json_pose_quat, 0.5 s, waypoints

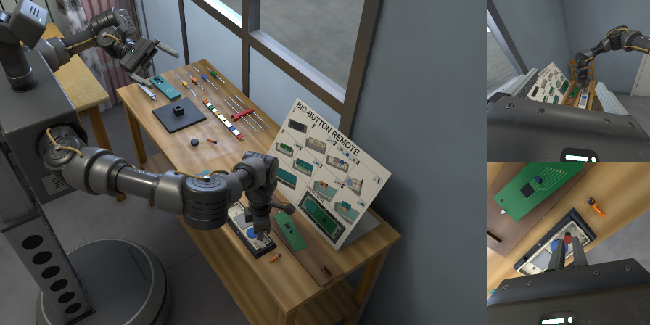R 475 -506 49, 0 0 -100, -49 -87 1, 15. L 403 -104 444, 33 -94 -7, -87 -28 -40, 110. Base. Camera 10 -1120 1133, 39 59 -71, 83 -56 0
{"right": {"position": [0.475, -0.506, 0.049], "rotation": [0.003, 0.967, -0.254, 0.000], "gripper": 0.015}, "left": {"position": [0.403, -0.104, 0.444], "rotation": [0.272, 0.499, -0.535, 0.626], "gripper": 0.110}, "base": [0.000, 0.000, 0.000]}

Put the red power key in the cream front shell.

{"right": {"position": [0.476, -0.506, 0.038], "gripper": 0.014}}
